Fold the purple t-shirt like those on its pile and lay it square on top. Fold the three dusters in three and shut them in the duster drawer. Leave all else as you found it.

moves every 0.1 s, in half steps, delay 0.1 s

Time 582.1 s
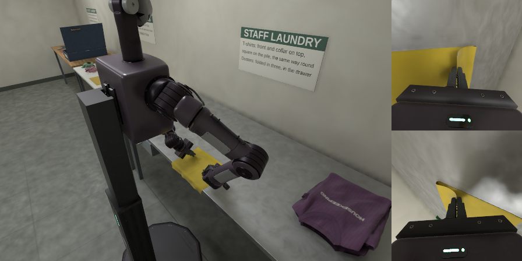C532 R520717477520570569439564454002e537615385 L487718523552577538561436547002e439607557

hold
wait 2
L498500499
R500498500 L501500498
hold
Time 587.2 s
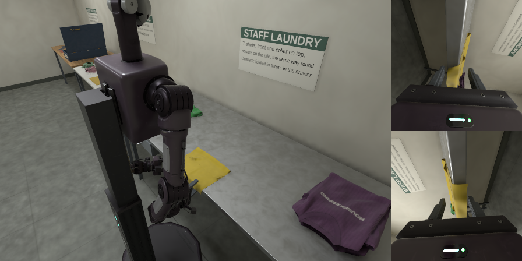C532 R491723466553516583486598490056e474644386 L458723509594517528514402511056e383641508

R497496497 L498494499
hold
hold
hold
hold
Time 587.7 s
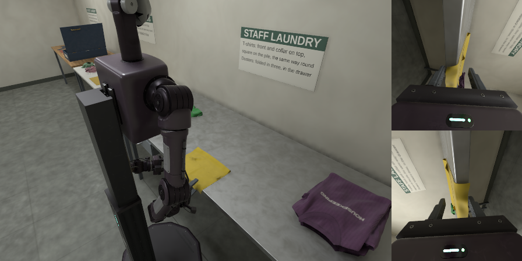C532 R491722465553516583486598489056e475644384 L458722509594517528515402511057e381640509

hold
L495494496
R498498499 L494494495
R498496496e494496489 L491494492503500497500e492498485
R497496495501500498497e492494488 L489494491503500497497e489496482
R495494493e497496492 L488490490e485494493
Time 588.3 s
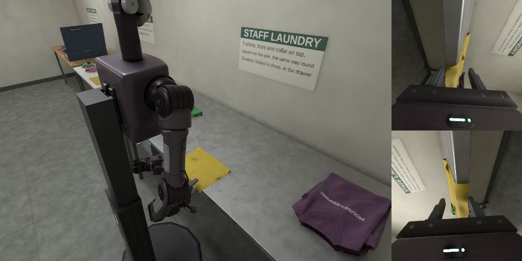C532 R491722465553517583486598489056e474643383 L458722509595516528514402511058e381640508

R495492496 L489488491e483492501
R497494497 L495492496e487492502
R498494499500500500497 L500492497500500500497e487494502
R497492497 L498492499e487492502
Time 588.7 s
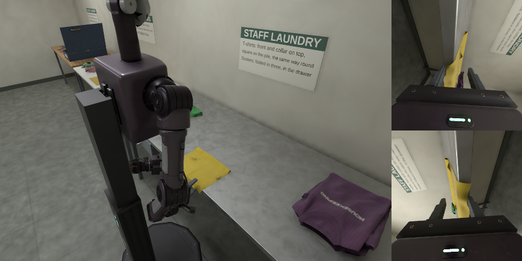C532 R490720465553516583487599490050e474643382 L456720507595516528513401510051e378639507

R497492495 L496490499e487492502
R494492495e497492482 L495490496e486492501
R494490495500500500497e496492480 L497492495500500500497e486494501
R494490495500500500497e499494486 L497490495500500500497
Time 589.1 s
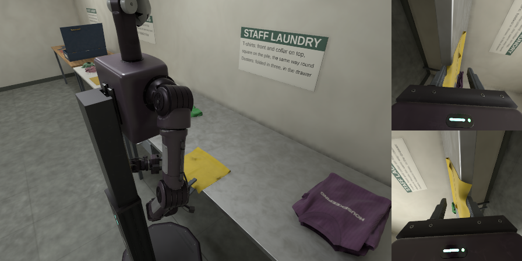C532 R489719464553516583486599490047e474642379 L456718507595516529513401510048e375637508

R497492495500500500497 L495490496500500500497
R497492497 L495492496
R497492497500500500496 L497492497500500500497
R497492497499500502500 L498492499499500502500
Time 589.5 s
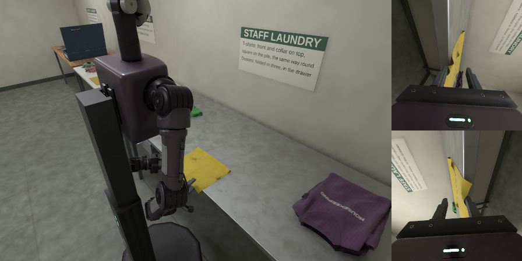C532 R488717463553516583486599490040e474641377 L455716506595516529513401510042e372636509

R500494497496500505500 L498494499496500505500
R500494500495500506500 L500494497495500506500
R500494500496500505500 L501494498496500505500
L500496500497500503500
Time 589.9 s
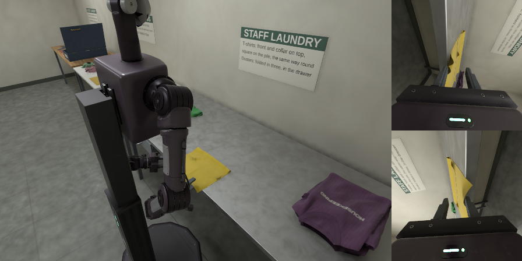C532 R488715463553520583483598487040e477640374 L454715506594520528517402513042e371634512

R500498500499498502500 L500498500499500502497
hold
R500500500500500500500
hold
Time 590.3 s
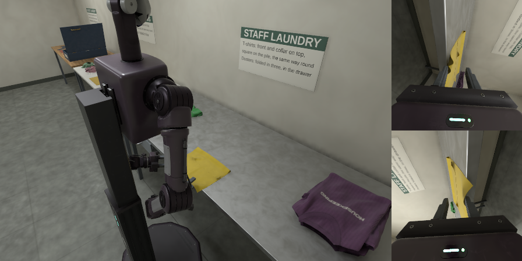C532 R488715463552521583482597486040e478639373 L454715506594521528518402514042e370633513

hold
hold
hold
R503498500497500503496 L502500501497500503496
R504498501498500506500 L503498503496500505500
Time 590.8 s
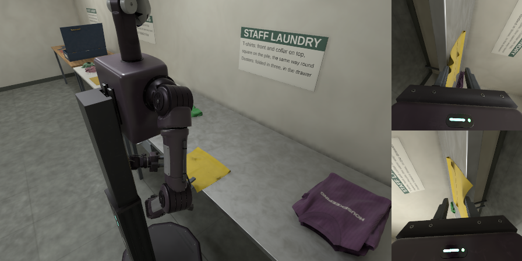C532 R488715463552521583482597486040e478639373 L454715506594521528518403514035e370633513

R504496501498500506500 L505496504496500505500
R504496501495500506500 L505498504496500507500
R503496503495500506500 L505498504496502507500
R503496503496500507496 L505498504495502506497
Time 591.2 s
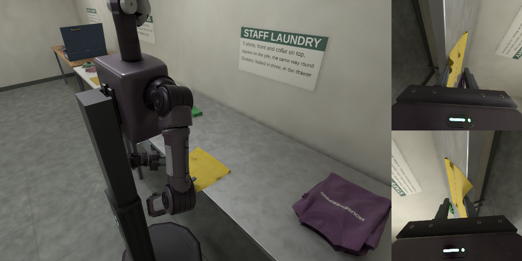C532 R489714463551527582477596483036e481638371 L455714507593526527523404517035e369632517

R506498502496500507500 L506498505495500506500
R507500504495500506500 L508500507495500506500
R507502504493500508500 L508502507493500508500
R506502505493500508500 L508500507493500508500
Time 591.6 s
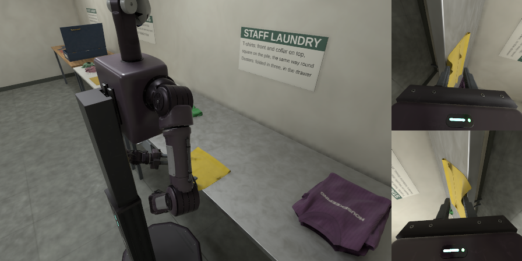C532 R490714464550532581473594480032e484636369 L457714509591532526527406521032e368629521

R506502505495500506500 L508500507495500509500
R506502502495500506500 L508502507496500507500
R504500501 L505502504
hold
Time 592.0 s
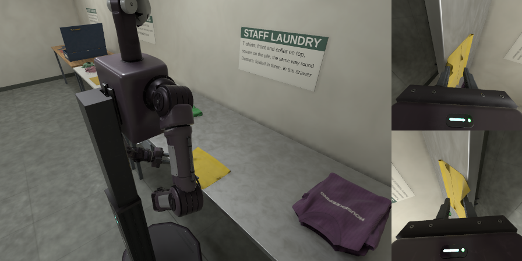C532 R491715465548538579468592476032e486635367 L458715510589538525532408524032e368628524

L501498498
hold
R500500500500500500497 L500500500500500500497
R500502500 L498502499
R500504500500500500497 L498504499500500500497
R498504499500500500497 L498504499499500502497
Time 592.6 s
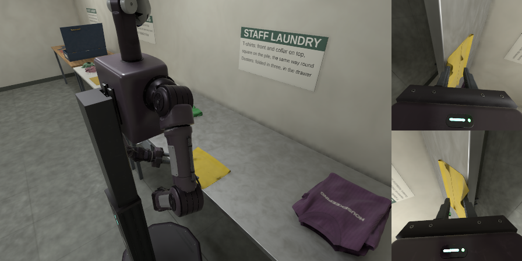C532 R491715465548538579468591476029e487635367 L458715510589538524532408524030e368628525

R498506499 L498506499499500502497
R498506499500500500497 L500506500500500500497
R500504500 L501504498500500500497
R500504500500500500497 L498504499500500500497
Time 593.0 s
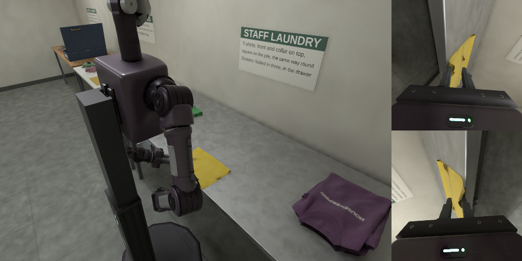C532 R491716465548538579468591476023e486636368 L458716510589539524533409525024e368628524

R498506499 L498504499500500500497
R498506499500500500497 L498504499500500500497
R498504499 L498506499500500500497
R500504500499500502497 L498506499500498500497
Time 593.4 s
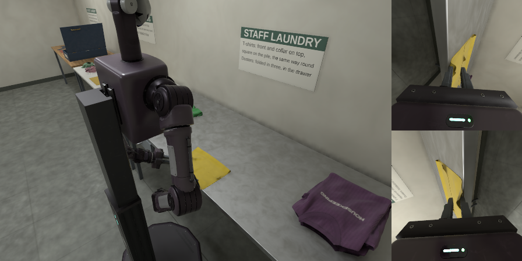C532 R491718465548538579468591475017e485636369 L458717510589539524533409525018e369629524

R500504500 L500504497500498500497
R501502498502500501497 L500502497500500500497
L500500500500500500497
R498500499500500500497 L500500500500500500497
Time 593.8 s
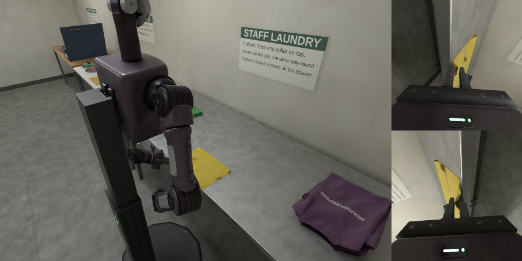C532 R491718465548539579467591475011e485637369 L458718510589539525533409525012e369629523

hold
R500500500500500500497 L501498498500500500497
hold
L498500499500500500497
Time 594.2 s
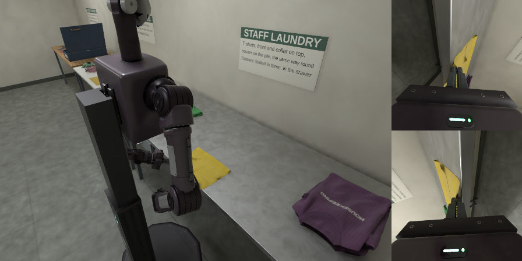C532 R491718465547539579467591475002e485637369 L458718510589539525533409525002e369629523

hold
hold
R500500497500500500506 L500498500500500500506
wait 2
R500498500 L501500498
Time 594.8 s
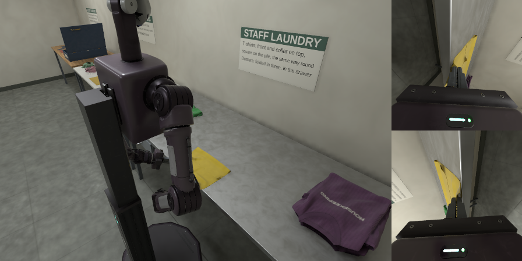C532 R491719465547539579467591476002e485637369 L458718510589539525533409525001e369629523

hold
hold
hold
R504492501493500508500 L502490504493500508500
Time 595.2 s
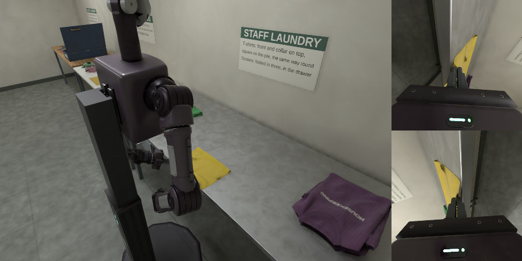C532 R491718465547539579467591475002e485636369 L458718510589539525533409525002e369629523

R507482504487500515500 L503480505487500515500
R509478505484500518500 L505478507484502518500
R509478505486500519500 L505478507484502518500
R507478504486500519500 L502476507486500519500
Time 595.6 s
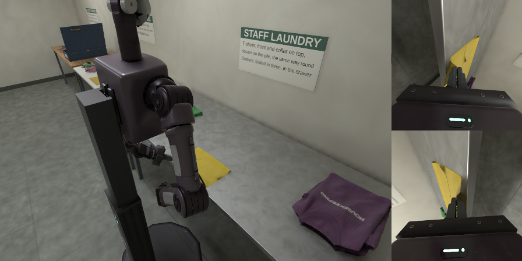C532 R492715466543551575457584468002e491633365 L459715511584550520543416533002e367624530

R507476504484500518500 L502476507486500519500
R511474509484500518500 L509476511484502518500
R515474513485500521500 L515474513483502520500
R519474514483500523500 L517474517483500523500
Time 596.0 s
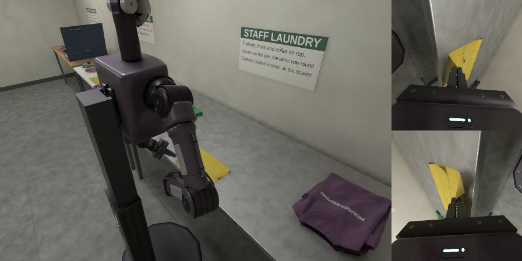C532 R495709468534564568445573459002e497629361 L460709513576564513554427542002e366616539

R519474514483498523500 L517474517483500523500
R519472514485500521500 L517472517485500521500
R518474513485500521500 L515472516483502520500
R517480514485500521500 L517480514483502520500
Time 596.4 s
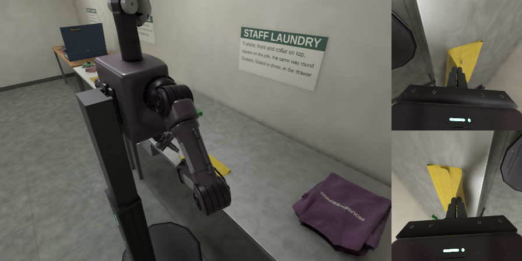C532 R500703472521578558433555450002e507623360 L465703518562578504566445550002e368605549

R520488517485500521500 L519488514485500521500
R521490515485498521500e530500523 L521492515485500521500
R521492515485498521500e525508529 L521492515483500520500
R522492514483500520500 L520492517483502520500
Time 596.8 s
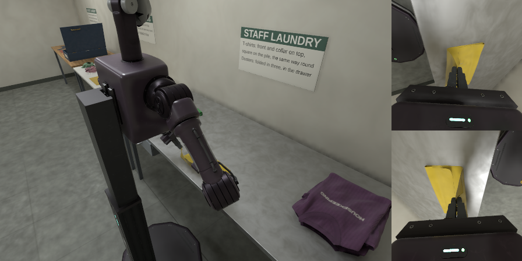C532 R505701476508587549426538444002e513623365 L470701522550587494573462556002e372604553

R519492514485500521500 L518490516485502521500
R519492514485500521500 L518490516485500521500
R518494516485500521500 L519492514485500521500
R518500516482498521500 L519500514485500521500
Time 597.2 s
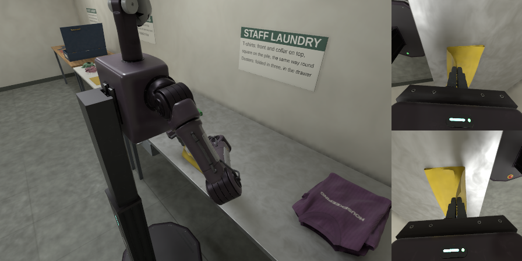C532 R509699479496591540422523442002e515627371 L474699525538591485578478559002e378607555

R521506515482498521500 L521506515485500521500
R521508515485500521500 L521508515485502521500
R518508516485500521500 L519506514485502521500
R518508516483500520500e531498571 L519506514485500521500
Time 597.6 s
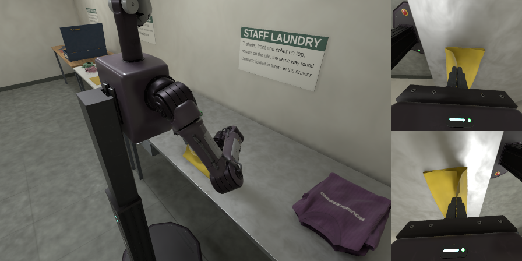C532 R515701483480594528420500440002e520633389 L479701529521594472580500560002e393616556

R518506516483500520500e539486571 L519508514485500521500e574514506
R519506514486500519500e539480568 L519508514486500519500e579504510
R519508514486500519500e535476570 L521508515486500519500e580496511
R519512514486500519500e531476571 L519512514486500519500e583492508
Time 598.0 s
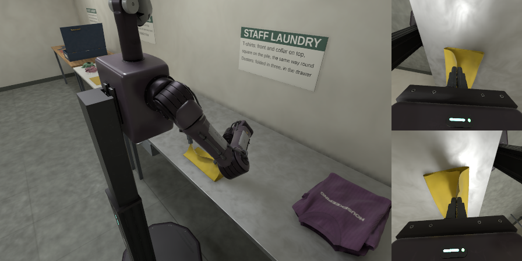C532 R519703486467593518421484441002e526630400 L483703532509593463579517560002e405617557

R519516514486500517500e525474575 L518516513487502518500e584490504
R518518513487500515500e520472578 L518518513488502516500e586490498
R518520513487500515500e515468584 L519518514487500515500e593488490
R518520513488500516500e507466596 L518520513486500517500e604486481
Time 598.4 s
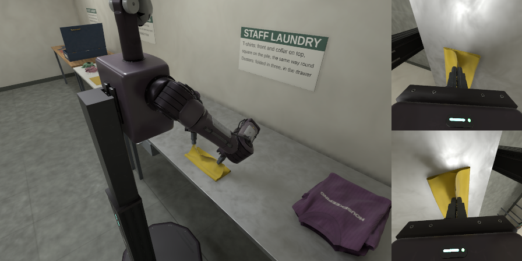C532 R523707489455589508425467443002e532625415 L488706536496588454576533556002e422615557

R518518513488500516500e495462607 L518520513488500516500e612484467
R513514509491500511500e486466596 L512514510492500512500e597486464
R506512502493500508500e479472582 L506510505496500507500e577490463
R488516495493498508500e464472591 L498512499496500507500e581496449
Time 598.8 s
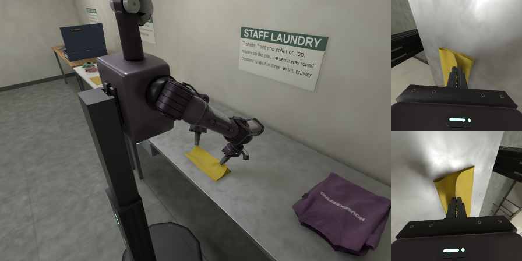C532 R527711493445583502429454446002e532617434 L492711539487583446571546553002e443612551

R502508501495500503500e451468600 L502508501498500506500e591494431
R519502511500504497500e456474576 L507508504500498503500e572494438
R516500509e472486539 L506506502500498503500e543498456
R504502495497500503500e488492516 L502500501e525498474
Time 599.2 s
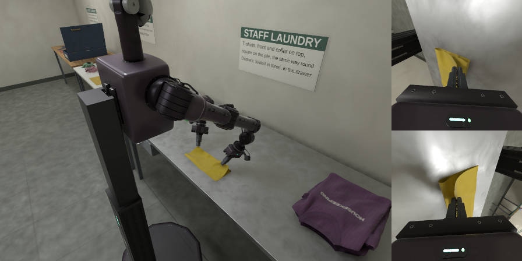C532 R529713495444583501429452448002e525612452 L494714540484582445569549553002e458612540

R500500494496498505500 L502498501497500503500e511494491
R498502493495500506500 L497502500496500505500e502492504
R497502492496500505500e511494496 L493502496496500505500e499494507
Re510496495
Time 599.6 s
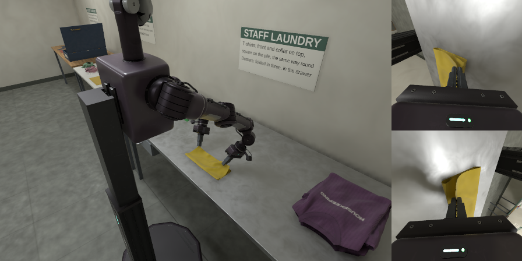C532 R530714495440580498432448449002e523611454 L495714541481580443568552551002e461610537

hold
hold
hold
hold
L493496496
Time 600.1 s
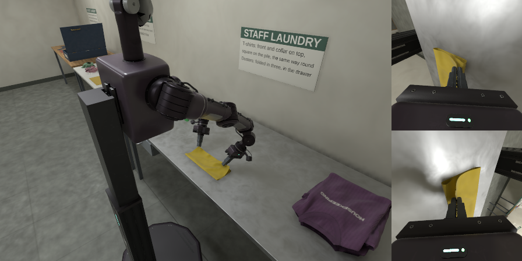C532 R530715495440580497432448449002e525610453 L495715541482580442568553551002e461610538

R494494492 L492494493
R492494491 L491492492
R494494492499500502500
hold
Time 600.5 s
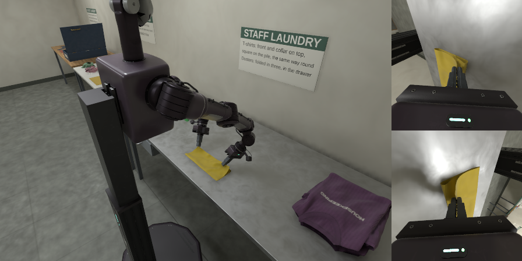C532 R530714494440580497432447449002e525610453 L494714541482580443568553551002e460610539

hold
hold
R495496496501500498520 L497496495500500500520
hold
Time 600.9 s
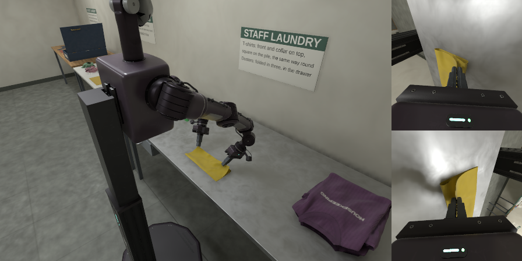C532 R529714494440580497432447449002e525610453 L494714541481580442568553551002e461610539

R497494497 L497496495502500501500
R500492497503500500531 L497494497502500501531
R508480499504500498500 L503480508501500498500
R518468500505500494500 L508466518504500495500e496472526
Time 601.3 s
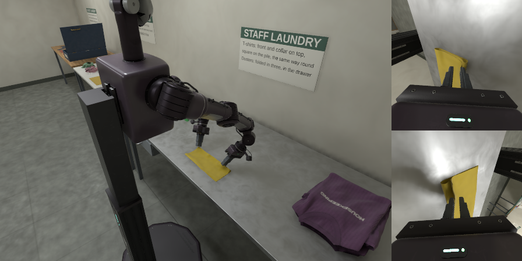C532 R530714495440580498432448448019e525610453 L495714541481580443568553551023e461610538

R524460502505500491500e540470479 L510460522507500492500e488462542
R520462501507500492503e550466466 L507460519507500492504e482464542
R510468506512500486500e559474437 L500456516510502495500e467458554
R505472512518500479500 L492452512515502495500
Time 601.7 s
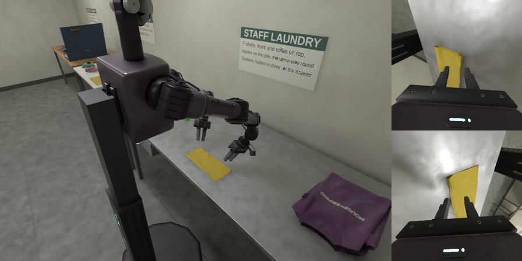C532 R536707496446584502429455446036e534604447 L498706546485583447570547553037e458602547

R504472517524500476500 L489448509517502493500
R500474518524500476500 L489448506515504495500
R500476518524500476500 L491450508517504496500
R503476521524500476500 L494452510517504496500
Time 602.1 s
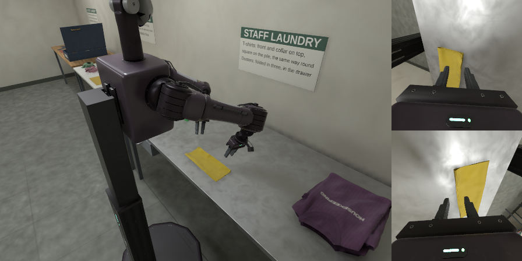C532 R537701501462591516422479441036e545601428 L496695549488590458573537557037e445592561

R504476520524500476500 L494452510515502495500
R504476520522498477500 L494452510515502495500
R503474518522498477500 L492452512517502496500
R503472518524500476500 L492452512517504496500
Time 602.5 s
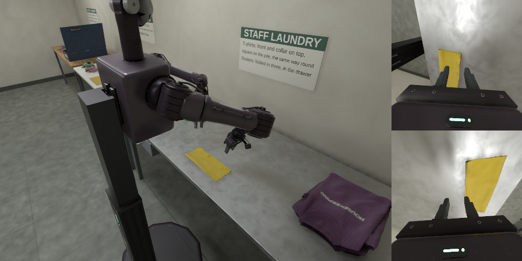C532 R539696505480593532421504438036e548599416 L495685552491595470576526560037e436585566

R503474518524500476500 L492452512515504495500e484464510
R504474520524500476500 L492452512515502495500
R504474520524500476500 L494452513517502496500
R504474517524500476500 L494452513517502496500e490460505
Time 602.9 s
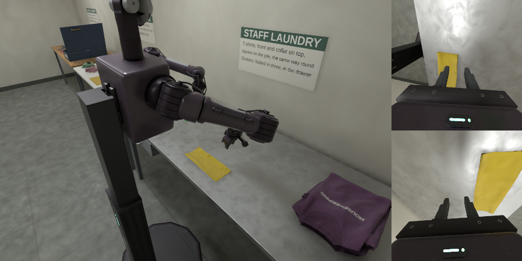C532 R540690510497588547424529441036e549598409 L494674556494598482578516561037e430578569

R504472517524500476500 L495450512517504496500e493458502
R506470518524500476500 L492450512517504496500e492460501
R504470520524500476500 L492452512515502495500e490456499
R501472517522500477500 L492454512514502496500
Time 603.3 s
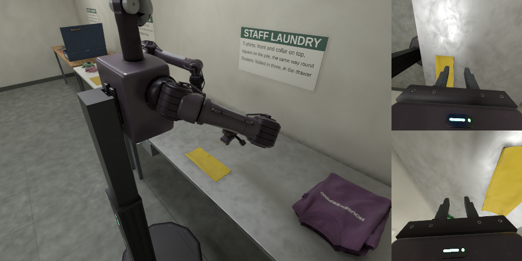C532 R541684514513578562432552448036e549599403 L493664559498600495580505560037e426569570

R501484508513500485500 L495472506510502498500
hold
R500498500
hold
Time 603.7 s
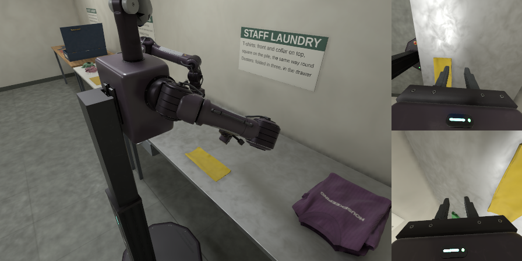C532 R541681516519571567438562452036e548600401 L493659560500600500580500560037e424564570

hold
hold
R498498499 L498498499
R500500500 L500498500
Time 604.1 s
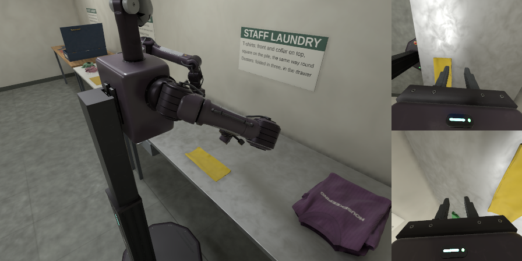C532 R542681516519571567438562453036e548600401 L493659560500600500580500560037e424564570

hold
hold
R498498499
hold
B500502500
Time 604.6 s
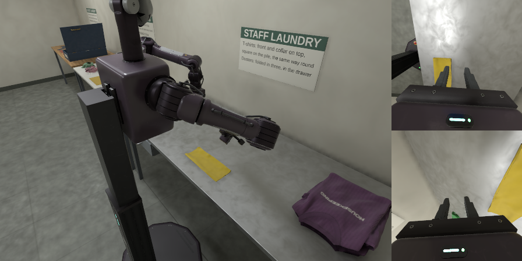C532 R542682516519571567437562453036e548600401 L493659561500600500580500560037e425564570

B500506500
B500512500
B500519500
B500526500
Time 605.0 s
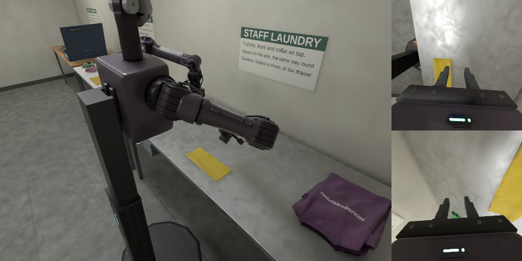C532 R541681518519571568437562453036e547600403 L492659562499600500580500560037e423564572

B500533499
B500538499
B500543499
L498500499 B500547500
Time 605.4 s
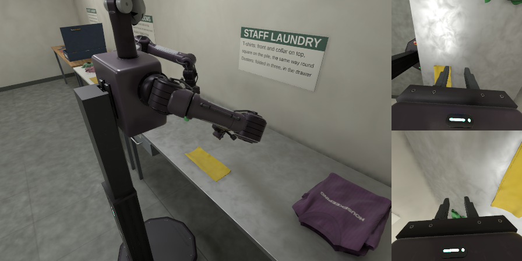C532 R532681529519571568437562453036e538600414 L483659573500600500580500560037e415564583

B501551499
B501555499
B500558499
B500561499
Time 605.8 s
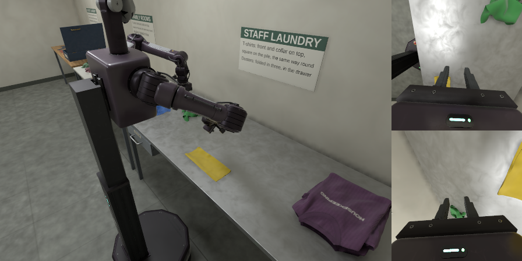C532 R519681546520571568437562453036e525600431 L471659591500600500580500559037e402564601

B500562499
B500564499
B500564500
B501563499
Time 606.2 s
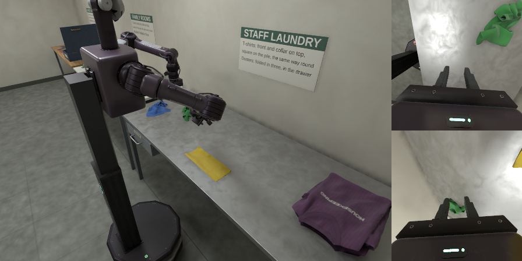C532 R500681571520571567437562453036e504600458 L452659615500600500581500559037e382564628

B501562499
B500560499
B500558499
B500554499
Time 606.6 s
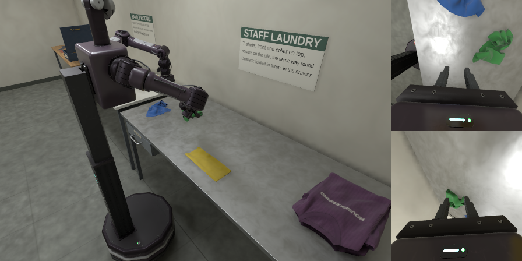C532 R485682593520571567437562453036e488600479 L436660637500600500581500559037e366564650

B500551499
B500547500
B500542500
B500536499
